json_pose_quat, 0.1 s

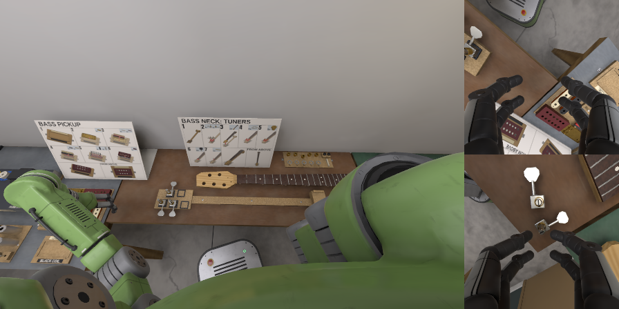R 99 -653 77, 0 0 -100, 62 -78 0, 25, tips 18 -21 146, 18 21 147, -18 21 147, -18 -21 147. L 385 411 134, 0 0 -100, -38 92 0, 57, tips 18 37 146, 18 -37 146, -18 -36 146, -18 37 146. Base. Head -16 57. Camera 99 -20 785, 52 -15 -84, -28 -96 0
{"right": {"position": [0.099, -0.653, 0.077], "rotation": [0.000, -0.945, -0.328, -0.001], "gripper": 0.025, "thumb": [0.018, -0.021, 0.146], "index": [0.018, 0.021, 0.147], "middle": [-0.018, 0.021, 0.147], "ring": [-0.018, -0.021, 0.147]}, "left": {"position": [0.385, 0.411, 0.134], "rotation": [0.001, 0.196, -0.981, 0.002], "gripper": 0.057, "thumb": [0.018, 0.037, 0.146], "index": [0.018, -0.037, 0.146], "middle": [-0.018, -0.036, 0.146], "ring": [-0.018, 0.037, 0.146]}, "base": [0.000, 0.000, 0.000], "head": [-0.279, 0.995]}

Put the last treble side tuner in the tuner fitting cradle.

{"right": {"position": [0.099, -0.653, 0.070], "thumb": [0.018, -0.021, 0.147], "index": [0.018, 0.020, 0.147], "middle": [-0.018, 0.020, 0.147], "ring": [-0.018, -0.020, 0.147]}, "left": {"rotation": [0.000, 0.198, -0.980, 0.000], "gripper": 0.058, "middle": [-0.018, -0.037, 0.146]}}
